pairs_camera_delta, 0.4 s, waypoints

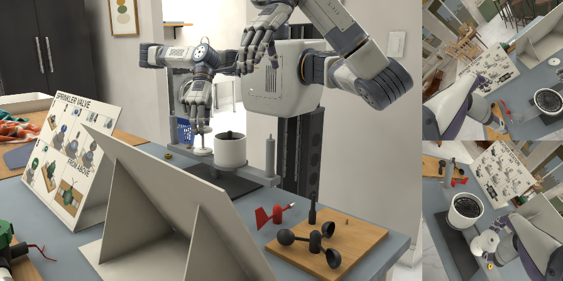R -25 -39 1029, 3 96 29, -31 29 -91, 52, tips 16 14 124, 24 81 126, 6 81 125, -10 43 56, -22 42 51. L 110 -171 794, 3 96 29, 74 -21 63, 96, tips 15 12 123, 21 -106 124, 4 -106 125, -13 -107 122, -28 -104 102. Camera 417, -3 -96 -29

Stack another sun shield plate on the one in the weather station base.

R: position x=+0 y=+7 z=+3 rotation rx=-0.7 ry=-0.1 rz=+0.5 grip=-15 thumb thumb_x=+1 thumb_y=+12 thumb_z=-2 index index_x=-1 index_y=-6 index_z=-1 middle middle_x=+0 middle_y=-7 middle_z=-2 ring ring_x=+0 ring_y=+0 ring_z=+0 little little_x=+0 little_y=+0 little_z=+0 | L: position x=+0 y=+0 z=+0
